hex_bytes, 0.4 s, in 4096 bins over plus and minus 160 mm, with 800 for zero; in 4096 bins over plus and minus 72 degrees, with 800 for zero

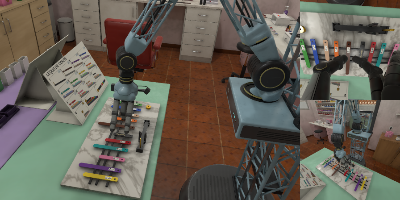R -75 672 873, 0 100 0, -15 0 -99, 12, tips 0 -19 176, 30 122 159, 0 16 178, -30 122 159. Camera 778, 3 56 83, 100 -5 0

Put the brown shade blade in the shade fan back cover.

80080196A800800800EB4800800800800800800800800800800800800
